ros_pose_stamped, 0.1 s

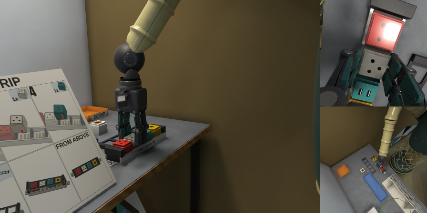R 664 103 826, 0 0 -100, 95 31 0, 44. Camera 5 579 1114, 73 -65 -24, -67 -74 -2
pose: {position: {x: 0.6641, y: 0.1030, z: 0.8262}, orientation: {x: 0.588, y: 0.809, z: -0.002, w: 0.000}}
gripper: {position: 0.0440}

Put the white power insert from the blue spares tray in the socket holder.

pose: {position: {x: 0.6641, y: 0.1030, z: 0.8260}, orientation: {x: 0.588, y: 0.809, z: -0.002, w: 0.000}}
gripper: {position: 0.0662}
